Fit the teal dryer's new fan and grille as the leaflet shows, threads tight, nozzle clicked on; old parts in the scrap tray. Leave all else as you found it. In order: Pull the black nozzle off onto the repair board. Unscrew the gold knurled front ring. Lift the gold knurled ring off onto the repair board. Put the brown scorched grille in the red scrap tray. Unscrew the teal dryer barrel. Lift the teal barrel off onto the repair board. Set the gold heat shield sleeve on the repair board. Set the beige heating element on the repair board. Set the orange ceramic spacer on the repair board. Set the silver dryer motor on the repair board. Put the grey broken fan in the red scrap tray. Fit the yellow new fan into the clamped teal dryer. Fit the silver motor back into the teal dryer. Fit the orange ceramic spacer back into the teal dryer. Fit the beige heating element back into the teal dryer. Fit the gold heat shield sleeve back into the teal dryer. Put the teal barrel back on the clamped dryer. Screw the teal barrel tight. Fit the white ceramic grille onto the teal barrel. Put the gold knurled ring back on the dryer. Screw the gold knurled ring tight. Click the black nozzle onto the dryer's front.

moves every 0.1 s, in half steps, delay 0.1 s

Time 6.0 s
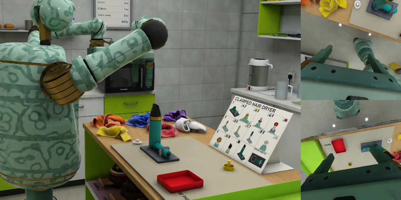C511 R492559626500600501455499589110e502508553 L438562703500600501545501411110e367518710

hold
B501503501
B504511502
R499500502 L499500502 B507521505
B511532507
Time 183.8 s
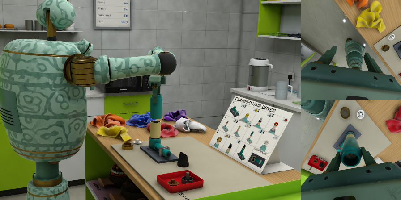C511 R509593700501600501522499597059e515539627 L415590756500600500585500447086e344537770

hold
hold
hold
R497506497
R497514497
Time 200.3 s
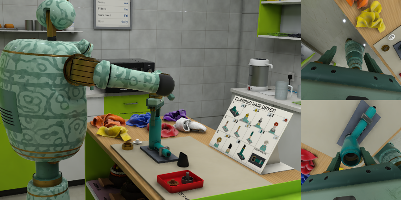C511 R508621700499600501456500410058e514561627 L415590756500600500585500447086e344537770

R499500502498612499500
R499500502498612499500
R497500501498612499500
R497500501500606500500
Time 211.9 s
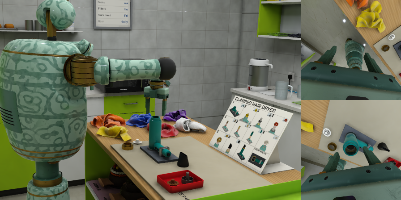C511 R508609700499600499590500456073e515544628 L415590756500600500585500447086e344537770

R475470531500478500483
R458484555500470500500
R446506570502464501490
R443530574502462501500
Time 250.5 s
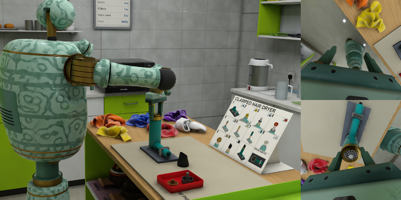C511 R508614700500600501434501425055e515555627 L415590756500600500585500447086e344537770

hold
hold
hold
hold
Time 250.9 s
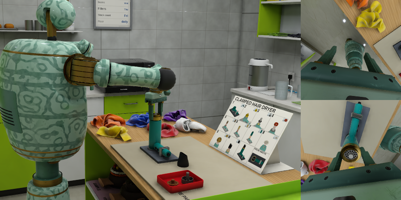C511 R508614700500600501435501424055e515555627 L415590756500600500585500447086e344537770

R498498499500516500500
R500498500500536500500
R500498500500542500500
R500498500501536498500
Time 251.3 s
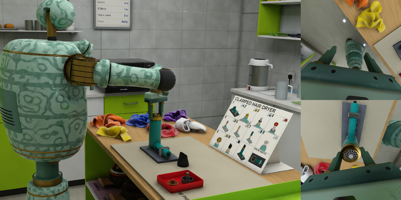C511 R508614700500600501425500434055e515555627 L415590756500600500585500447086e344537770

R500498500501534498500
R501500498500526500500
R501500498500518500500
hold
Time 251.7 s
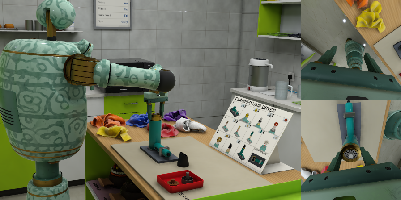C511 R508614700500600501415501447057e515556627 L415590756500600500585500447086e344537770

hold
hold
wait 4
R501498498500506500513
hold
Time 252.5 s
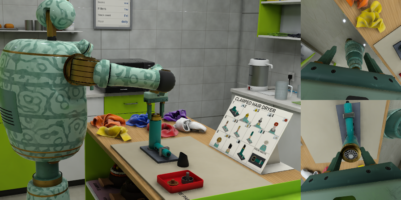C511 R508614700500600501414501449062e515556627 L415590756500600500585500447086e344537770

hold
hold
hold
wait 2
R498476499
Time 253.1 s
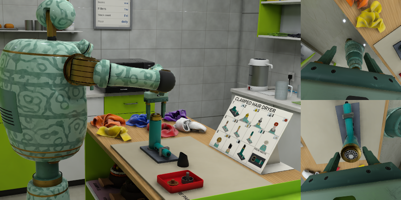C511 R508614700500600501413501451070e515556627 L415590756500600500585500447086e344537770

R498458499
R500458500
R500470500500492500500
R500482500500456500500
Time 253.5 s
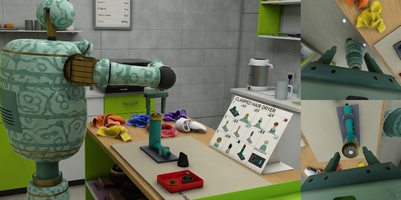C511 R508607700501600501413501450070e515553627 L415590756500600500585500447086e344537770

R500494500499416502500
R498500499499398502500
R498498499500394500500
R501498498500394500500
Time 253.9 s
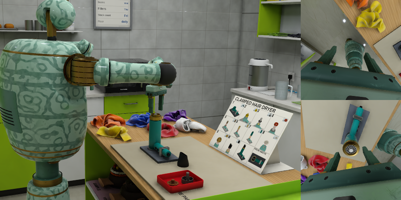C511 R508605700500600501449500414070e515549627 L415590756500600500585500447086e344537770

R501498498499394502500
R498500499499394502500
R498500499501394503500
R500498500502394501500
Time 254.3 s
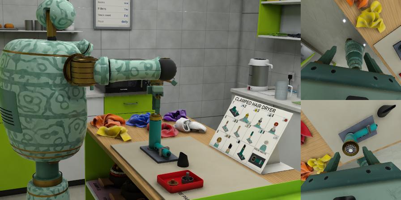C511 R508605700499600500526500404070e515544627 L415590756500600500585500447086e344537770

R501498498500400500500
R499498497500438500500
R498500499500478500500
R500500500
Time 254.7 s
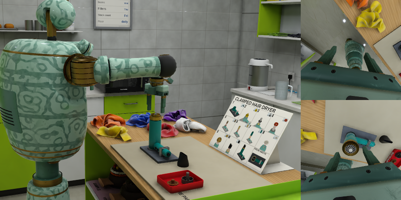C511 R508605700499600500580501440070e515541627 L415590756500600500585500447086e344537770

hold
R501496496500500500500
R513486481500490500500
R526476460500478500503
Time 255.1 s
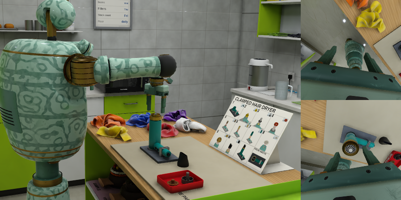C511 R508605700499600500581501442070e515541627 L415590756500600500585500447086e344537770

R542478438500470500500
R552492423499464502503
R556506417499462502500
R555516419500460500500
